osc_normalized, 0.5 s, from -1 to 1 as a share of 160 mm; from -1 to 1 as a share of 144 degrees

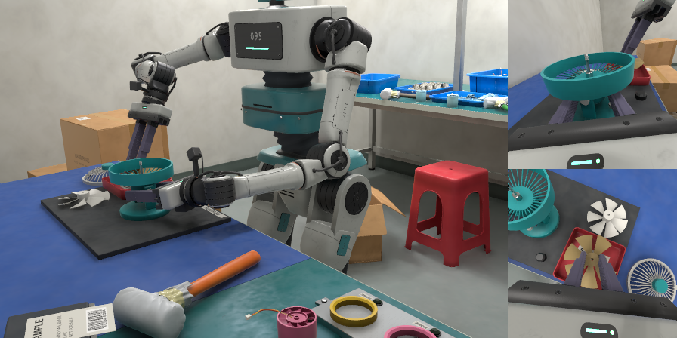R 464 -167 89, 47 8 -88, 18 -98 1, 30. L 543 16 63, 24 -96 -16, -97 -24 0, 59. Base. Camera 1099 1180 463, -59 -76 -27, -78 62 -5

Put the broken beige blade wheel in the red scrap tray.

[0.004, 0.004, -0.107, 0.001, -0.001, 0.000, 0.68, 0.000, 0.000, 0.000, 0.000, 0.000, 0.000, 0.23, 0.000, 0.000, 0.000]
